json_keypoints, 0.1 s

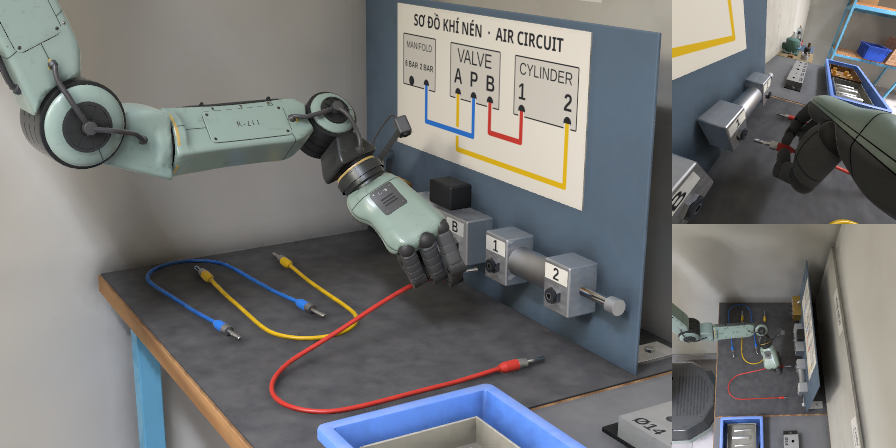R 665 -85 70, 43 -2 -90, -5 -100 0, 0, tips 22 42 128, 25 68 130, 8 54 76, -14 51 67. Base. Camera -61 -1203 556, 43 85 -29, 89 -46 -2
{"arm": {"points": [613.0, -81.8, 178.3, 665.2, -74.5, 70.1, 664.1, -94.5, 70.1], "thumb": [22.3, 41.9, 128.3], "index": [24.7, 67.9, 130.3], "middle": [8.0, 53.8, 75.5], "ring": [-13.5, 51.4, 67.5]}, "base": [0.0, 0.0, 0.000]}

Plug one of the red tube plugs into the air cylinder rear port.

{"arm": {"points": [622.4, -80.8, 178.5, 676.5, -75.0, 71.0, 675.0, -95.4, 71.1], "thumb": [23.5, 51.8, 124.0], "index": [26.5, 58.0, 125.0], "middle": [8.0, 53.8, 75.4], "ring": [-13.5, 51.4, 67.4]}, "base": [0.2, 0.0, 0.000]}
